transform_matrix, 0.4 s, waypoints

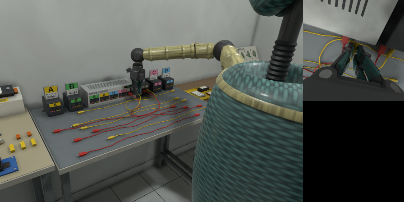R 713 -588 62, 0 0 -100, -48 -87 1, 11. Base. Camera 113 577 598, 36 -84 -41, -91 -42 6
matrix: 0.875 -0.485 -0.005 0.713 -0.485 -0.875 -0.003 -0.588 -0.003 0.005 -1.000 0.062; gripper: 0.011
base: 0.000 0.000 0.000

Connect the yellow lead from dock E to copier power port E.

matrix: 0.875 -0.484 -0.001 0.714 -0.484 -0.875 -0.005 -0.589 0.001 0.004 -1.000 0.054; gripper: 0.000
